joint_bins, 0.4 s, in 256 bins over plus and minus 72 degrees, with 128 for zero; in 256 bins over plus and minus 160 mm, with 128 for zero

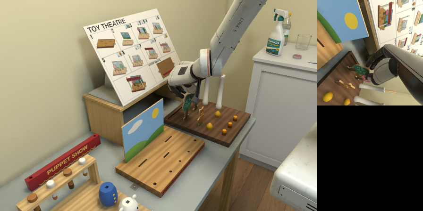R joints -2 28 125 53 -35 -64, 652 -89 126, 18 -59 -79, 97 23 4, 20, tips 21 46 176, 34 87 177, 9 87 178, -14 57 94, -31 55 84. Torso joints 576. Base. Camera 73 630 610, 62 -60 -50, -70 -71 -2

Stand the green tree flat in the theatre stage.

128 130 128 126 127 131 38 128 128 128 128 128 128 128 128 128 128 128 128 128 128 128 128 128 128 128
